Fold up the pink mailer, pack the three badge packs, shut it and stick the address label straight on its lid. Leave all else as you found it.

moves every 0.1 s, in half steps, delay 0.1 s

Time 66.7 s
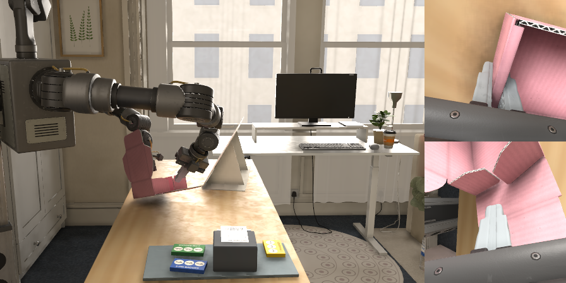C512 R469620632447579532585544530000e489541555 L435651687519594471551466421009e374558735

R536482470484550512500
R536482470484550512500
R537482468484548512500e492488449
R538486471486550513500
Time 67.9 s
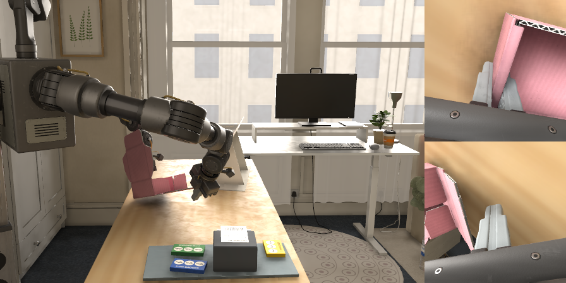C512 R484633617466579552549562438000e482550530 L435651687519594472551466421009e374558735

R469514538494510506500
R473480535500508504500 L500500500502500501500
R479448529502504504500 L500500500503500502500
R482442527509500505500 L499500497508500507500
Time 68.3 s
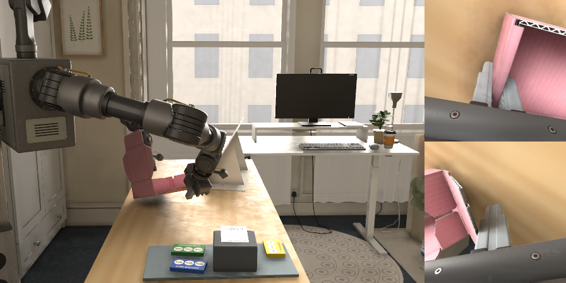C512 R479632625467578553542562434000e483553534 L435651687518594472552467421009e375558735

R483458525514498508500 L499502497513500510500
R484482523511500509500 L501502498518500513500
R485500522506500506500 L501504498522500515500
R480512530e505508524 L501504498525502517500
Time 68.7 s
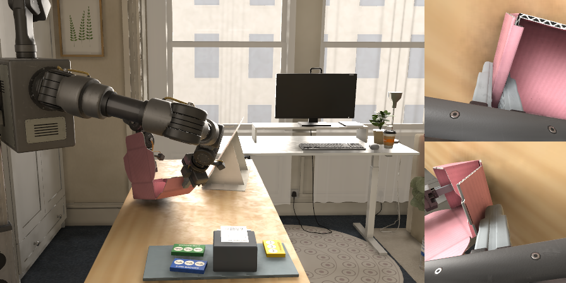C512 R475625630463573557539568438000e483552533 L435651687513597480554476419009e379557731

R472520541499500497500 L502504497525502517500
R467528550498500496500 L502504497522500515500
R464534551495500497528 L502504497518500513500
R473534540486500492500 L501504498511500509500
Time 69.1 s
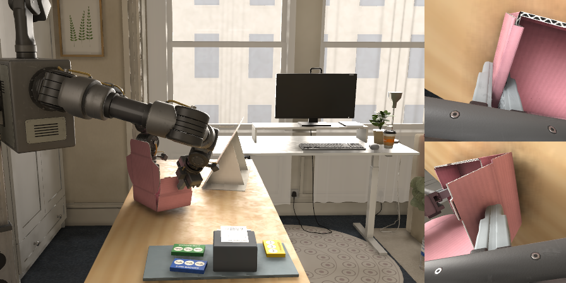C512 R470630639464574557540568438000e484555540 L436652686503600496555495417009e389554721

R483530525478500485539
R491526516473500482500 L497502501501500503500
R490526513473500482500
R495524509473500482500 L499502497
